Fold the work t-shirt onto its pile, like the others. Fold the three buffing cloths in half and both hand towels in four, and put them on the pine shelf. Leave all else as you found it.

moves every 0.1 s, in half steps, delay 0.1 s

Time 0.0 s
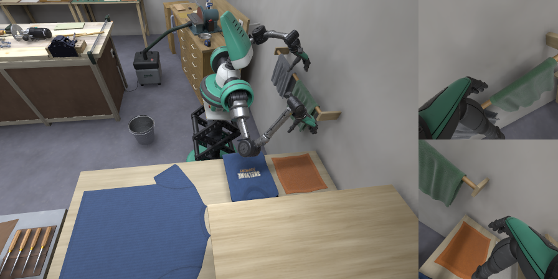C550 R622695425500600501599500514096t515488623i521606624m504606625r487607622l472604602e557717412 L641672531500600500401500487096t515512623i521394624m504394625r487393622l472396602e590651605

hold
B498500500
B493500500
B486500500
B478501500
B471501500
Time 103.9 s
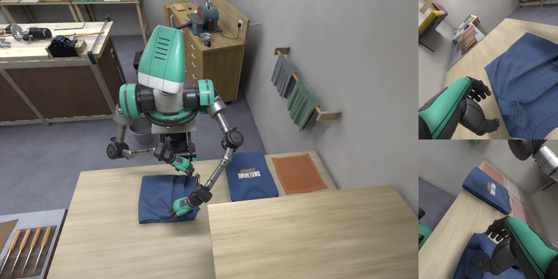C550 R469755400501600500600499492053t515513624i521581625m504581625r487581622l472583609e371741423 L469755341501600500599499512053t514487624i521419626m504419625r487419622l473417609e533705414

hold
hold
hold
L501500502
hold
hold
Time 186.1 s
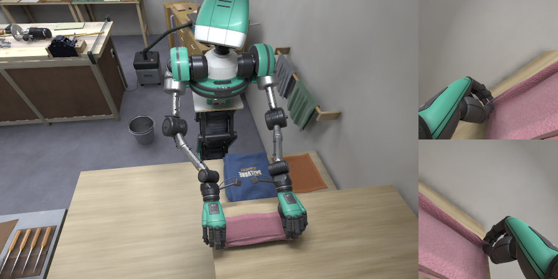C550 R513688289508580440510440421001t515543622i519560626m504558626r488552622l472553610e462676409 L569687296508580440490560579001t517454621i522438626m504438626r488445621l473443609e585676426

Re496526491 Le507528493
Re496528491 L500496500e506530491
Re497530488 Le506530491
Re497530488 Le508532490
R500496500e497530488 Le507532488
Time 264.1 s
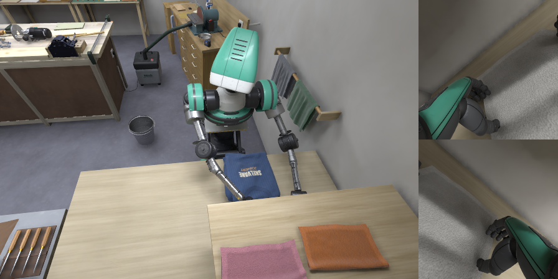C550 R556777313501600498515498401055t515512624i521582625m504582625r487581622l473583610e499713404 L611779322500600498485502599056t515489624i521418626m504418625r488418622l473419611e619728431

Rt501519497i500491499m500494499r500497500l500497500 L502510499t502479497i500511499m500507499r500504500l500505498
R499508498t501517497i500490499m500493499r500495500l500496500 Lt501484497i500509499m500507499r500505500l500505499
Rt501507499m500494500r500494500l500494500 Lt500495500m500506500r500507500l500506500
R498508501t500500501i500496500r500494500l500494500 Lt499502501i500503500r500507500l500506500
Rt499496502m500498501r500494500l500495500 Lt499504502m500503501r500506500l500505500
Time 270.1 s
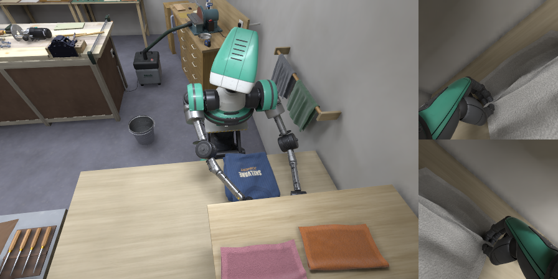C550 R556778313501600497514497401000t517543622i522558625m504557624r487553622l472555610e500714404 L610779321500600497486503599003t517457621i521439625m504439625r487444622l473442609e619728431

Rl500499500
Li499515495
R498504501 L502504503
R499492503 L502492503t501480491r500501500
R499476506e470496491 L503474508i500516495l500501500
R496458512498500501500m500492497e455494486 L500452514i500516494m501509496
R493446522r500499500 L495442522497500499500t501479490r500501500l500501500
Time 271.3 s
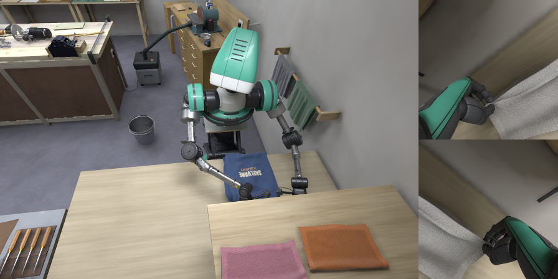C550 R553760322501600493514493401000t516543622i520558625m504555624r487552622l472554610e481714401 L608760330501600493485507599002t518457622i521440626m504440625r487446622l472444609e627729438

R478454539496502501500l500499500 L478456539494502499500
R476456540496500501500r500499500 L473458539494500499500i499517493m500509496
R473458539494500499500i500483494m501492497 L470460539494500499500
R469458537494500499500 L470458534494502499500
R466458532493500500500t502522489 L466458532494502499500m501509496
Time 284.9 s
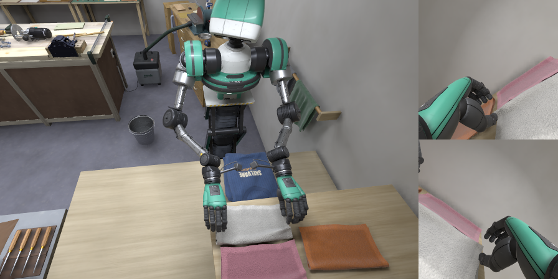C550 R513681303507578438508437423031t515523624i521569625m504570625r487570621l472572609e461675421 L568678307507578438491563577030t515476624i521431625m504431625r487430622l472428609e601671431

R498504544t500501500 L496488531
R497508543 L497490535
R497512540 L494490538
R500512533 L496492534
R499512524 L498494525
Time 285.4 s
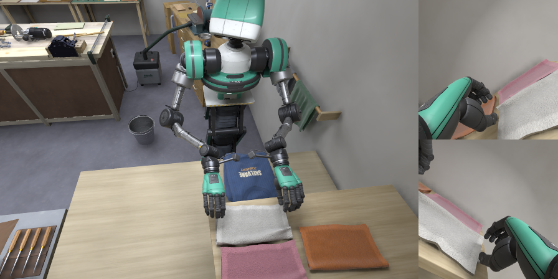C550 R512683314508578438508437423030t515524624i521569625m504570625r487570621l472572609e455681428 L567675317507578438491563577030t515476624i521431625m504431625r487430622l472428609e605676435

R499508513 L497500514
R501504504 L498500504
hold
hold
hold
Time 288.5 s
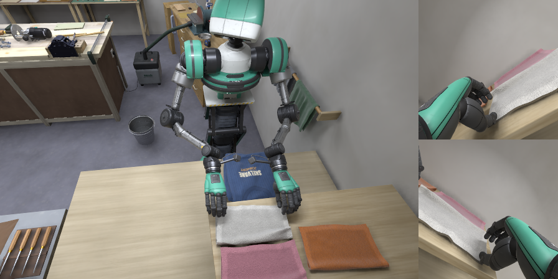C550 R514687316507578438508437422029t515525625i521569625m504570625r487570621l472572609e455682430 L570688318507578438491563577029t515475624i521431625m504431625r487430622l472428609e606681440

R500502488 L501504487
R498502487t500497500 L501504487
R498502487 L501504487t500504501
R500504488t499497500 L501504487
R500504488 L501506487
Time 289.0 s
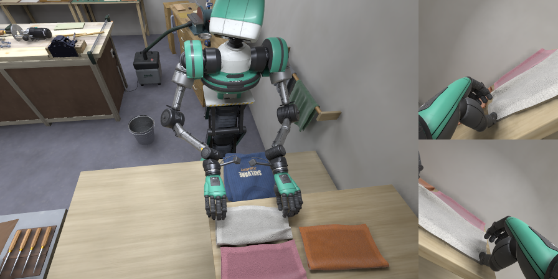C550 R514687313508578438508437422030t515524624i521569625m504570625r487570621l472572609e456681428 L570688315507578438491563577029t515475624i521431625m504431625r487430622l472428609e605680439

R500502488 L500506488
R499504491 L501504490
R498504494 Lt500505501
hold
L501506497
hold
Rt500497501i500501500r500501500 Lt500506501i500499500m500499500l500499500
R499502498503500501500 L500504500503500501500
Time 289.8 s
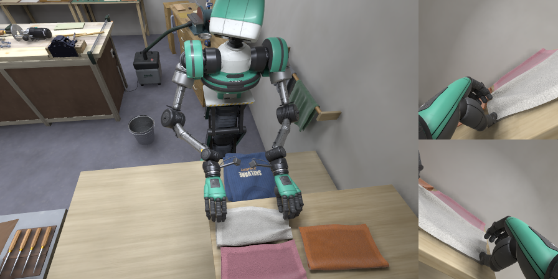C550 R514687311508578438508437422030t515524624i521569625m504570625r487570621l472572609e457681427 L570688314507578438491563577029t515475625i521431625m504431625r487430622l472428609e604679437

R500502500506500501500t500495501i500502500m500502500r500502500l500502500 L499504503507500500500t500508500i500498500m500498500r500498500l500498500
R498502501508500502500r500501500 L500504507510500501500i500499500m500499500
R498502504513500501500t500492500i500502500m500502500r500502500l500503500 L499504513513500501500t500510500i500498500m500498500r500498500l500498500
R499502506516500502500t499491500m500502500 L499506513516500502500t500511501r500498500l500498500
R501502504517500503500t499491500i500502500r500502500 L498506511517500501500t500512501i500497500m500497500r500497500l500497500
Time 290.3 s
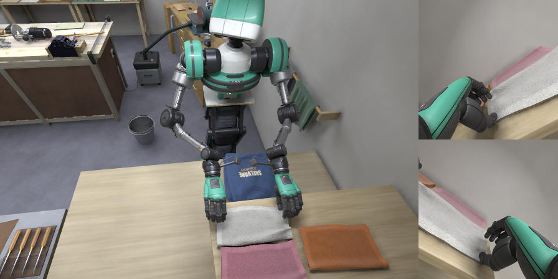C550 R513687312507583444509444418033t515524624i521572625m504572625r487572621l472575609e457679426 L570688316506583444490556582033t515476624i521428625m504428625r487428622l472426609e605678437

R501504502517500503500t499490500i500502500m500502500r500502500l501502500 L498506508517500501500t500513501
R500504500518500502500t500489500i500503500m500503500r500503500l501503500 L499506506518500502500t500514501i500498500m500498500r500498500l500498500
R500504500518500502500t500488501 L499508503518500502500t500515500i500498500m500498500r500498500l500498500
R500504500517500501500t500488501i500503500m500503500r500503500l500503500 L499508503518500502500t500515500i500498500m500498500r500498500l500498500
R500506500517500501500t500488501 L501508504518500502500t500516500i500497500m500497500r500497500l500497500
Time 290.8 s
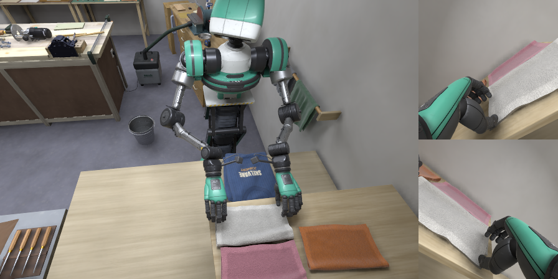C550 R513687313504591458511458410042t515518624i521575625m504575625r487576621l473578609e458675422 L569688318505591458489542590041t515481624i521425625m504425625r487424622l472422609e604675434

R500506500518500502500t500487500i500503500m500503500r500503500l500503500 L501508504517500501500t500516500i500497500m500497500r500497500l500497500
R500506500518500502500 L501508502517500501500t500516500
R502504499517500501500t500487500i500503500m500503500r500503500l500503500 L502508499520500501500t500515500i500497500m500497500r500497500l500497500
R502506496517502501500 L501508497520500501500
R501504494517502503500t501490500i500503500m500503500r500503500l500503500 L501506497517500501500t500512500i500497500m500497500r500497500l500497500
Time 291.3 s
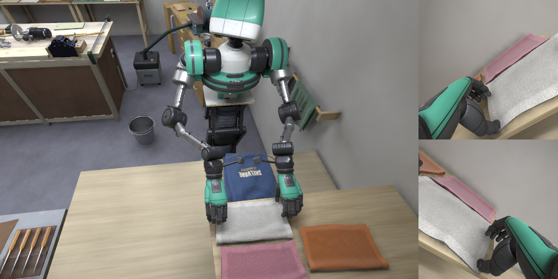C550 R514688314503596473511473404055t514510624i521579625m504579625r487580621l473582610e461671418 L569689319503596474489526596055t515491624i521421625m504421625r487420622l472418610e602670430

R501504494517500503500t501493500 L502506499516500502500t500509500
R501504494516500502500t501494500i500503500m500503500r500503500l500503500 L503506498517500503500i500497500m500497500r500497500l501497500
R501504494517500501500t501496500 L502504496518500502500t500504499
R501502494516500502500i500503500m500502500r500503500l500502500 L501502494516500502500t500503500i500501500m500501500r500499500l501500500
R500500493513500501500t501500500 L499502496513500501500t500490501i500506500m500504500r500506500l500507500
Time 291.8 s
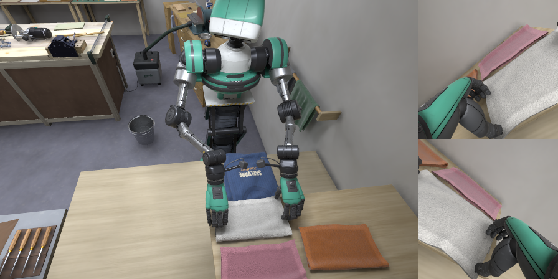C550 R514689313501599490511490401065t515503624i521583625m504583625r487583621l472586610e467665413 L570690319501600490488510599067t516499624i521417625m504417625r487417622l473414609e598664426

R501500494507500500500t500505500i499496500m500498500r500497500l500496500 L499500496507500500500t500479500i499511499m500506499r500507500l500508500
R501498497503500501500t500515500i499492500m500496500r500492500l500492500 L501498497504500499500t501471498i499513498m500507499
Rt500523499i499488499m500494499 Lt501480497i500511498m500507499r500506500l500505500
Ri500490499m500493499r500493500l500494499 Lt500491498i500509499m500509499r500510500l500509500
Rt500509498i500492499m500492499r500492500l500492500 Lt499500500m500508500r500512500l500511500
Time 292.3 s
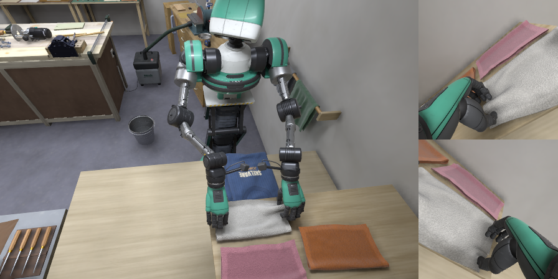C550 R514689312500600495511495401042t515520624i520574625m504579625r487577621l472579610e470662411 L570690318501600496489504599028t516472623i521432624m504427624r487426622l473424610e595659423

Rt500502499i500494500m500492500r500490500l500491500 Lt499504501i500503501r500510500l500509500
Rt500498500r500492500l500492500 Lt500504501m500504501r500507500l500507500
Rt500497501r500494500l500494500 Lt500503501r500505500l500505500
Rm500498501r500496500l500496500 Lt500502501i500501501m500503501l500504500
Rm500498501r500497500l500497500 Li500502500r500503500l500503500
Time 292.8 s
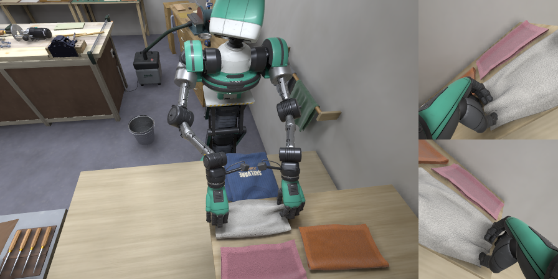C550 R514689312500600495511495401031t516523624i520567624m504570625r487565621l472567609e470662411 L570690318501600496488504599026t515476624i521436625m504435625r487439622l473437610e595659423

Rt500499500m500497500r500498500l500498500 Li500502500m500502500r500503500l500503500
Ri501499501r500498500l500498500 Lt500499500i500502500m500503500r500503500l500503500
Li500502500
Lr500502500
Ri500499500m500498500r500498500l500499500 Li500502500m500502500l500502500
Lt500499500r500502500
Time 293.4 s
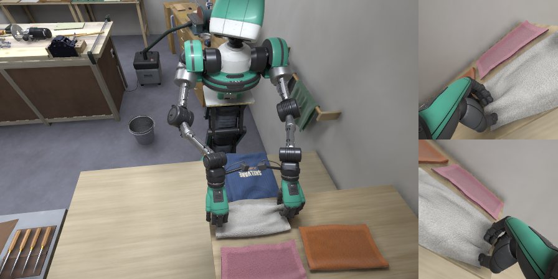C550 R514689312500600495511495401030t515521624i521566625m504568625r487562621l472564609e470662411 L570690318501600496488504599023t515476624i521439625m504438626r487444622l472442610e595659423

Rl500499500
Ri500499500l500499500 Li500502500m500501500l500501500
Rt500505500i500497500m500498500 Lt500494499i500504499m500502499r500501500
R499502498t501513498i500493498m500496499 L499500498t500490498i500506499m500504499l500501500
R499502496t501522495i499488497m500493498r500499500l500499500 L501500497t501484496i500509497m500505498r500502500l500501500
R501500494t502527491i499485495m500491497r500498500l500498500 L501500497t502481494i500511497m500506498l500502500
R502500496t502522492i499487496m500492498r500497500l500497500 L501500497t502478492i499513495m500507497r500502500l500502500
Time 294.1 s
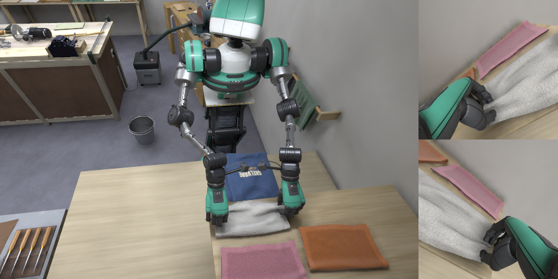C550 R514689312500600495511495401014t516532622i521560624m504563624r487560621l472562609e470661411 L570690318501600496488504599009t516468623i521445624m504443625r487446622l472444610e595659423

R499500496i499487496m500493498r500496500l500496500 L501500497r500502500l500502500
R499500496t503518493m500493498r500496500l500496500 L501500497t502477491i499514494m501507498r500502500l500502500
R501502494t503519492i500486495m500493498r500496500l501496500 Lt502477491i499515494m501507498r500502499l500502500
R501502494t503520492i500485495m500492498r500496500l501496500 Lt502476490i499516494m501508497r500503499l500503499
Rt503519493 Lt502475490i499517494m500508497
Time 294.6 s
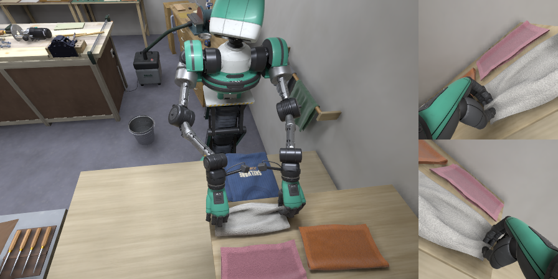C550 R514689311500600495511495401005t515537622i520557625m504558624r487555622l472557609e471660410 L570690318501600496488504599004t516465623i521445625m504446624r487449622l472447610e595658423

Rt503518493i499486495r500497500l500497500 Lm500508497r500502500l501502500
Rt503521492i499485494m501492497r500497500l500497500 Lt502474489i498517493m500509497r500502500l500502500
Rt503523491i499484494m501491497 Lt502473489i496517493
Rt503524490i499483493 Li496518493l500501500
Rt503525490m501491496r500499500l500499500 Lt503472488m501509496
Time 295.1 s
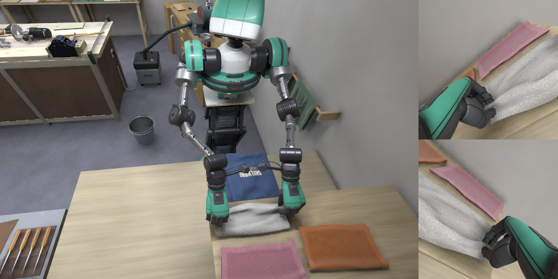C550 R514689310500600495511495401004t515537622i521556625m504556625r487550622l473552609e471660410 L570690318501600496488505599003t516466623i521446626m503448625r487453621l472451609e595658423

Ri499482493m501490496r500499500l500499500 Lt502471488i497519492
Lt501470487m502509496
Rt503526489r500498500l500498500 Lm502509496
Rt502527488m500489495 Lt503470487i499520491
Ri493484493
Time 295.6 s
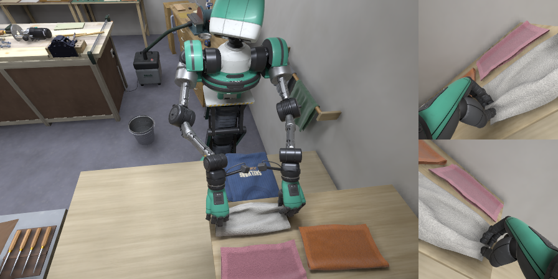C550 R514689310500600495511495401003t517536623i527553625m505555626r487548622l472550609e471660410 L570690318501600496489505599002t516466624i519446626m504450624r487453621l472451609e595658423

R500504500
Rt502528488
Ri494483493
Rm500489495
R499498498500500500500i495482492 L501496497498500501500
R499492498497500499500t503529487i495481492 L501488497496500501500
R499484496494500499500m500489495 L499480496493500500500
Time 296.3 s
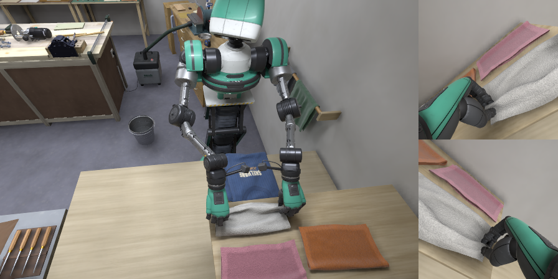C550 R514688310500600495511495401003t515536624i521554626m505554626r487547622l472549609e471660410 L570689317501600495489505599002t516465624i520446626m504450625r487453621l472451609e595658423

R498476494493500497500 L499474496492500498500
R500472493489500498500m499488495 L498472494487500499500
R501474490486500500500 L499472491484500498500
R500478488484500498500t503530487 L500478486484500498500
R500480486484500498500t503531487 L501480480484500498500
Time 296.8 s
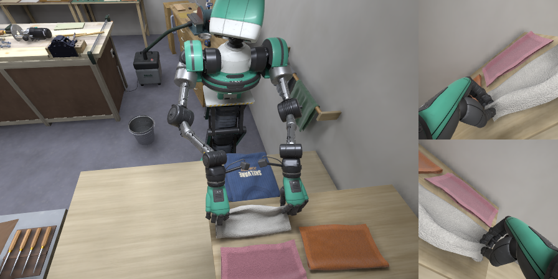C550 R514683308502599486511486402002t515536624i526551626m503553627r487547622l472549609e470660410 L570683315502599485489515598002t516465624i520446626m504450625r487453621l472451609e597659424

R501486483484500498500m502488494 L503482479484500498500
R501488480486500500500i493484493 L501484480486500500500
R499492484488500500500 L502490482488500500500
R500494488492500498500t505531486i494483492m503487493 L501492487492500498500
Ri495482492m503486494 L500496493m501509496
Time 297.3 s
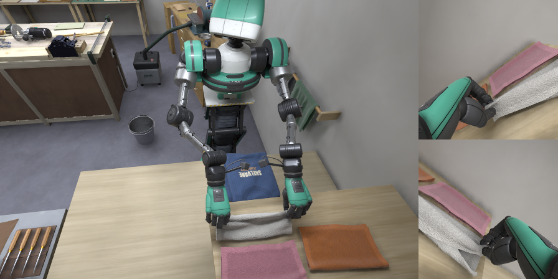C550 R514679303503596473511473404000t513537624i524550626m502554627r487547622l472549609e469661411 L570679309503596472489528595002t516465624i520446626m504450625r487453621l472451609e597659423

R499498498
Ri498481491
Rm500486493
Rt507532486
hold
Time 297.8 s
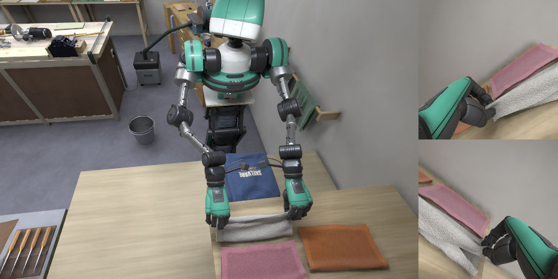C550 R514679302504596472511471405000t511537624i521550626m504553628r487547622l472549609e469661411 L570678308503596471489529595002t516465624i520446626m505450625r487453621l472451609e596658423

hold
L501498502t502471488
L501496502t502475490i500518493m500506496r500498501l500498500
L499496503t500489497i501504498m500497499r500492501l499492501
L499494503t498496500i499497500m500495500r500493500l500491501
L501494504t497503500i497491499m500490499r500490500l500486500
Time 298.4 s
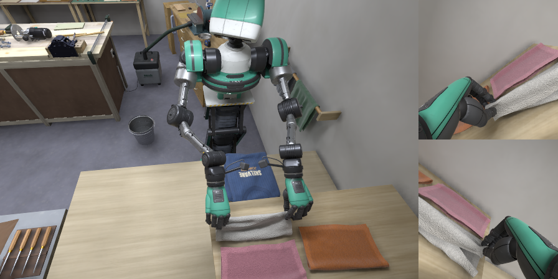C550 R514679302504596472511471405000t511537624i521550625m501553628r487547622l472549609e469661411 L570678308503596471489530595003t518465624i526447627m504448626r487450622l472448609e596658423

Lt497500500i497497498m500496499r500495500l500495499
L499496503t498506500i498494497m500491499r500492500l500493499
L499494503t498503500i498497499m500497500r500496500l501498500
L499492503t500508500i500494500m500493500r500491500l501493500
Lt500504500i501498501m500498501r500495500l500496500
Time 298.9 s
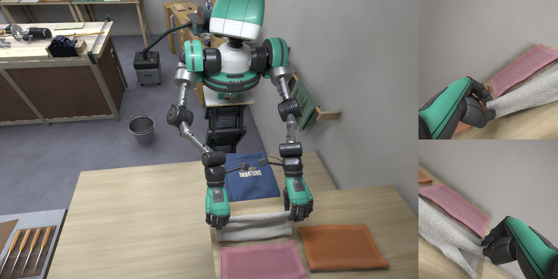C550 R514679302504596472511471405000t510537624i521550625m501553628r487547622l472549609e469661411 L570676309503596471489530595017t514469624i520437624m504437625r487439622l472436609e597659423

L501494502t501508500i501493501m500493501r500491500l500492500
L501494502t501502500i500497500m500498500r500497500l500497500
L499494503t501507500i500493500m500493500r500493500l500493500
L499494503t500502500i500499500m500498500r500499500l500498500
L500494500t500507500i500494500m500493500r500494500l500494500
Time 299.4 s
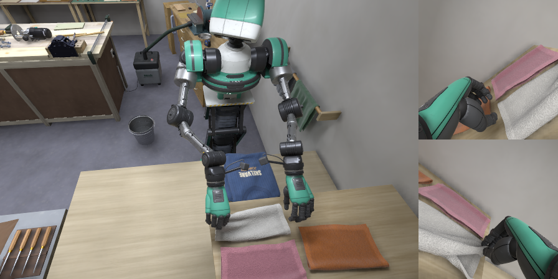C550 R514679302504596472511471405000t510537624i521549625m501553628r487547622l472549609e469661411 L570675309503596471489530595031t515476624i521430625m504430625r487429622l472428609e597658423

L500492500t500502500i500498500m500498500r500498500l500498500
L498494501t500506500i500494500m500494500r500494500l500494500
L499494503t500502500i500498500m500498500r500498500l500498500
Lt500505500i500495500m500496500r500496500l500496500
L500496500t500503500i500497500
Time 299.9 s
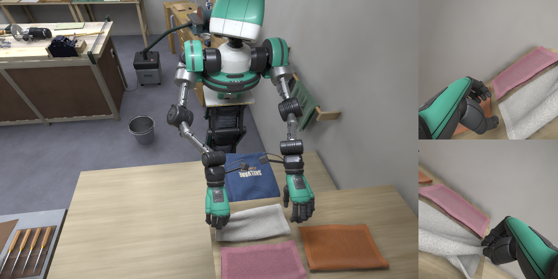C550 R514679302504596472511471405000t510537624i521549625m501553628r487547622l472549609e469661411 L570674310503596471489529595044t515483624i521424625m504423625r487423622l472421609e597658423

hold
hold
hold
L501502497496500501500t500499500i500501500
L499504491493500500500t500498500i500502500m500502500r500502500l500502500
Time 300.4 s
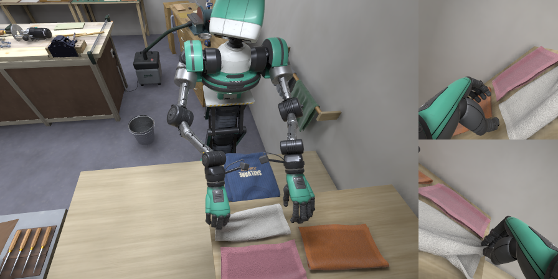C550 R514679302504596472511471405000t510537624i521549625m501553628r487547622l472549609e469661411 L570673309503595470489530595050t515486624i521421625m504421625r487421622l472419610e597658423

L500508486490500499500t500495500m500501500
L501512483487500499500t500498500i500502500m500502500l500501500
L502518482484498498500t500496500i500502500r500502500l500502500
L501518483484498498500t501489498i500506499m500504499r500504500l500504500
L498520487483500499500t500497500i500504500m500504500
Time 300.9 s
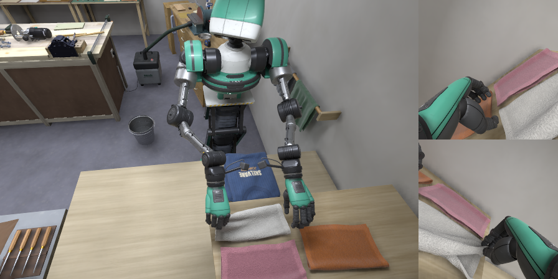C550 R514679302504596472511471405000t510537624i521549625m501553628r487547622l472549609e469661411 L571677305505591460489540591042t515481624i521424625m504423625r487423622l472421609e597660424

L500524493482500498500t500494499i500504500m500503500r500504500l500504500
L502528496484500498500t499502501i500500501l500501500
L501526497486500500500t500499500i500501500r500503500l500503500
L500526500487500499500t501492498i500505499m500503499
L498526501489500498500t500499500i500503500m500504500r500502500l500503500
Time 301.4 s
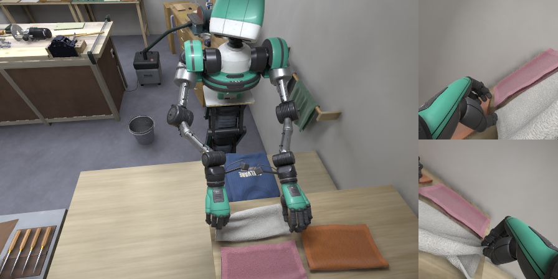C550 R514679302504596472511471405000t510537624i521549625m501553628r487547622l472549609e469661411 L571683302506585447490553584033t515476624i521428625m504427625r487429622l472426609e597666427

L498520501492500498500t500497500i500502500m500501500
L498516501494500499500t499504502m500501501
Lt500499500i500502500m500501500r500504500l500504500
L500502500498500501500t500503500i500499500r501500500l501500500
Lt500503500i500499500r500499500
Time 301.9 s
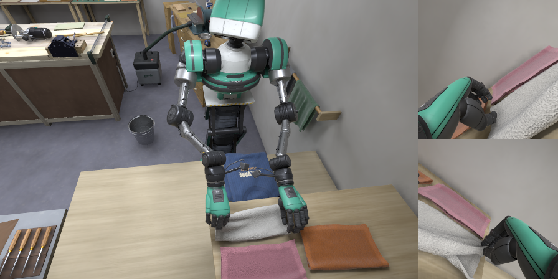C550 R514679302504596472511471405000t510537624i521549625m501553628r487547622l472549609e469661411 L570687302507581442490558581027t515473624i521432625m504430625r487432622l472430610e597670429

L501500502
Lt500503501l500499500
hold
R500500500498500501500 L500500500
R502498499497500499500 L501500497t499503500
R501498497496500501500 L501500494499500498500
